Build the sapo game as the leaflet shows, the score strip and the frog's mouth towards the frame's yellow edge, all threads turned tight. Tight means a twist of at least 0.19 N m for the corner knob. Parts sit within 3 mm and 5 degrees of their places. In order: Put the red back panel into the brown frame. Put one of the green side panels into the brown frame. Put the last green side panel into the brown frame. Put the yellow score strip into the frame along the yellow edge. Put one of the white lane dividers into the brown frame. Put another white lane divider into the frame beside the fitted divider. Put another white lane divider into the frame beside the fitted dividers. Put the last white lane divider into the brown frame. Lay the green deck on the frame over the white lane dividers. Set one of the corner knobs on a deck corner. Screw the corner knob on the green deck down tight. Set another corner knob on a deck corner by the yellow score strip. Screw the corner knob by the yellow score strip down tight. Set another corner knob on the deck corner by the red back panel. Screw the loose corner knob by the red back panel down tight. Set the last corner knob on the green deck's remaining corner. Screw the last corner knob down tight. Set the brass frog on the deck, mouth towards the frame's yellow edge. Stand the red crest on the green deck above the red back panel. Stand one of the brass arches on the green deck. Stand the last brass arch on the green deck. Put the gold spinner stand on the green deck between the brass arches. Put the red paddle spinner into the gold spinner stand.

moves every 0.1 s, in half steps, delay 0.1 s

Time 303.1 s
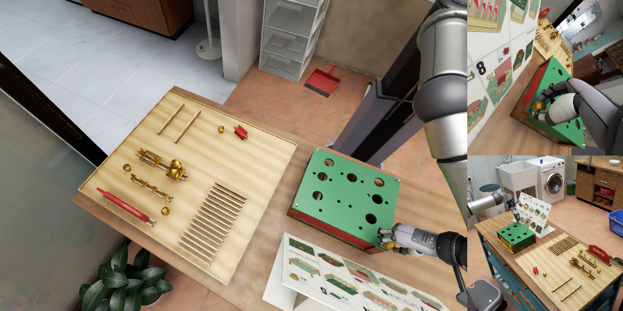C561 R591655272500600500425500567018t513523604i520553605m505555605r491535548e594583325

R504496506500556500500
hold
hold
hold
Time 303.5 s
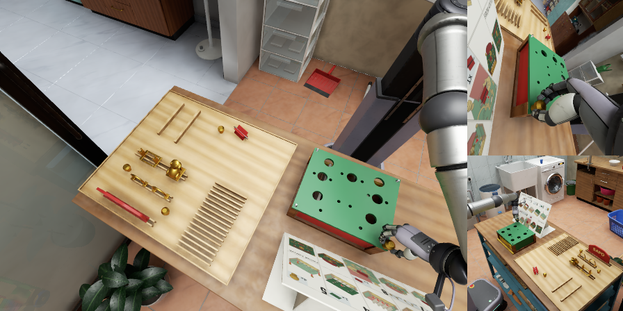C561 R591655273500600500459500591018t513523604i520553605m505556605r491536547e600589323

hold
R503498503500482500500t499509498i499497499m500497499
R503498503500460500500t500503500i500499500m500499500
R504498501498424499500t500499500i500501500m500501500
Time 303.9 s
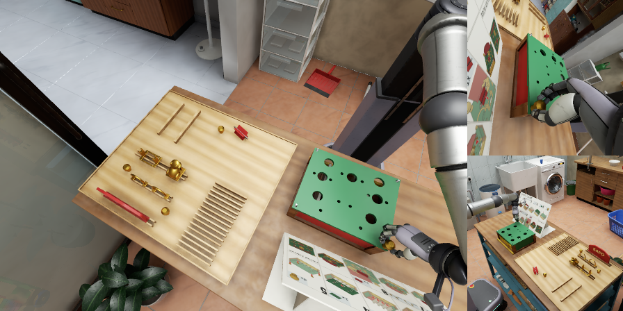C561 R591655273499600500459499591018t513523604i520553605m505555605r491536547e600589323

R504498501499392497500t499498500i500502500m500502500
R504498501499368497500t499497500i500504500m500504500
R502498501501356498500m500504500
R503498503500352500500
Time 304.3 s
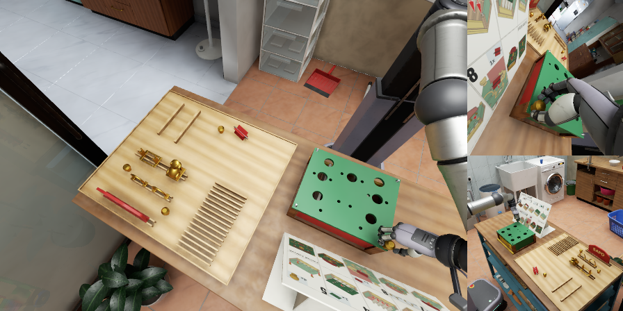C561 R591655273500600500422500562024t514520605i520555605m505557606r491536547e593582325

R505498504500350500500i500501500
R505498504500352500500t499499499
R507498503500352500500e426464570
R506498502501352498500e422476579
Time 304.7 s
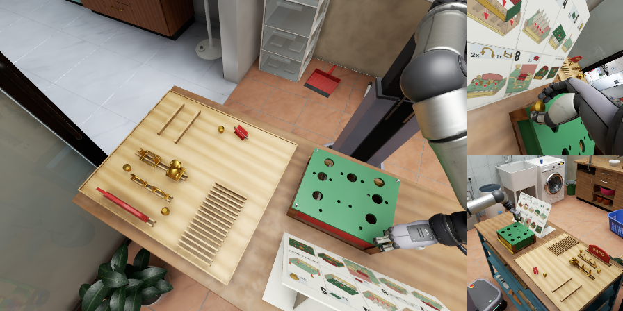C561 R591655273500600500401500487028t514518605i520557605m505560606r491536547e583573333

R507498503501352498500
R506498502499352497500t500501500i500502500r500499502
R506498502498356499500r500499504
R504498501498378499500r500499504
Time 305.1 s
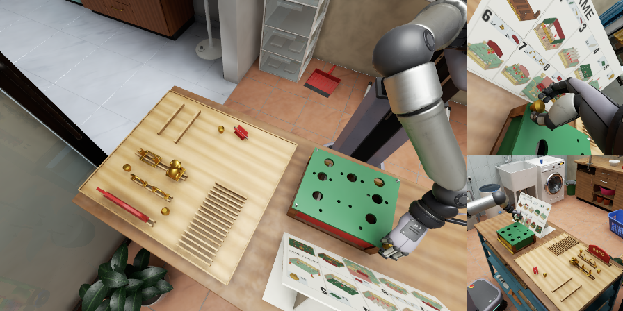C561 R591655273500600501440501420029t513518604i520558605m505560606r491536548e571569345

R504496501498404499500m501499500r500499505
R502498501498424499500r500499504
R502498501498434499500e515468495
R502498501498442499500r500500502e522466487
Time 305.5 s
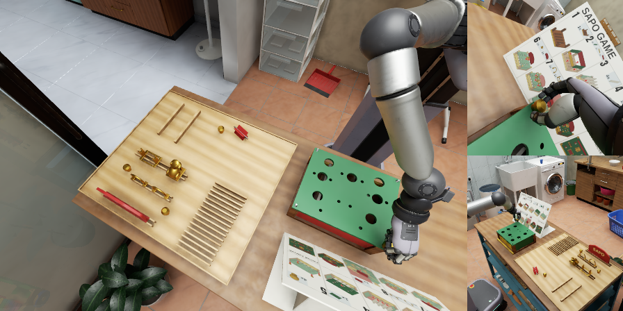C561 R592656273500600501495501400028t513519604i520559605m505560606r491534554e568567351

R499496497498460499500
hold
hold
hold
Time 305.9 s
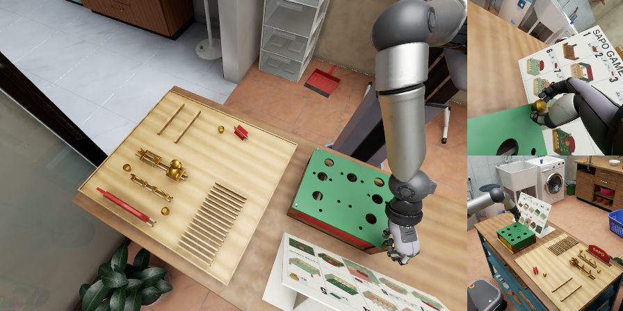C561 R592655273500600501520501402028t513519604i520559605m506559606r491534555e571562349

hold
hold
hold
R504498501499502502500t500504501i500495500m500494500
R504498501500506500500
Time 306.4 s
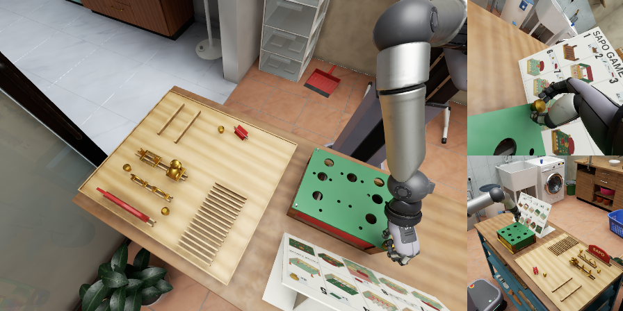C561 R592655273500600500521500402028t513519604i520559605m506559606r491534556e571562349

R504498501500514500500t500504500i500495500m500494500
R504498501500524500500t500501500i500494500m500499500
R504500501500546500500i500494500
R501498503500570500500t501505499i499499499m499496498
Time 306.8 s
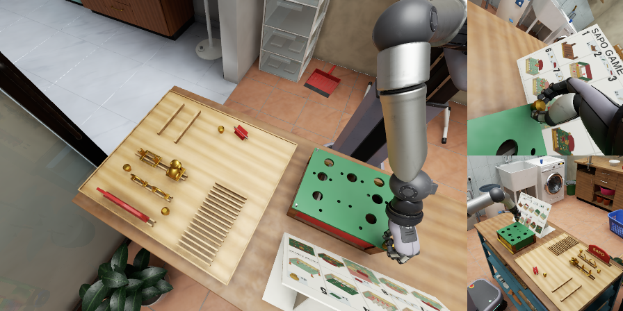C561 R592655273500600501515501401021t512521605i520554606m506555606r491534556e570563349

R497498501499596502500t501510498i499498499m499493498r500500498
R497496501499616502500t501513497i498495498m499491497e508532475
R497496501497630503500i499494498r500500497
R497496501497636503500t500511497m500492497
